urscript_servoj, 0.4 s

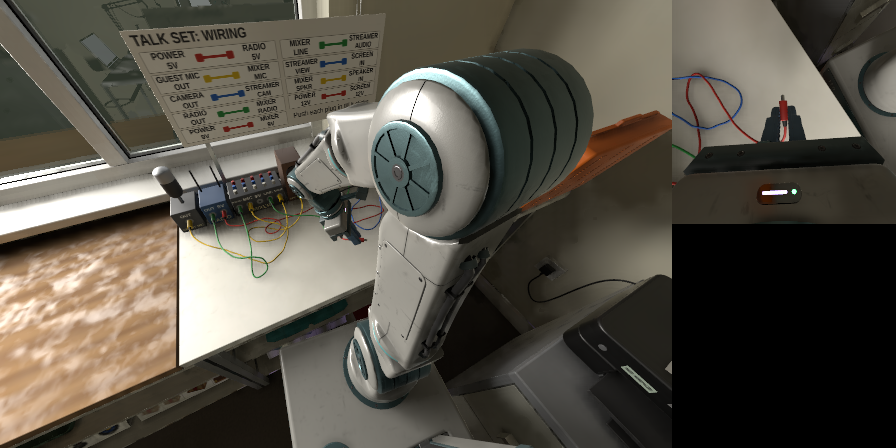R joints 2 0 12 133 -27 67 138, 333 -44 65, -19 -46 -87, -93 37 0, 10. Torso joints 319. Base. Camera -3 125 548, 62 -21 -75, -32 -95 0
servoj([0.0288, 0.0031, 0.2161, 2.3187, -0.4765, 1.1684, 2.4034])
rq_move(231)
set_torso([0.319])
set_base([0.000, 0.000, 0.0000])

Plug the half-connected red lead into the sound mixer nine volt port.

servoj([-0.0814, -0.0286, 0.3171, 2.3182, -0.5666, 1.0686, 2.1555])
rq_move(255)
set_base([0.000, 0.000, 0.0001])
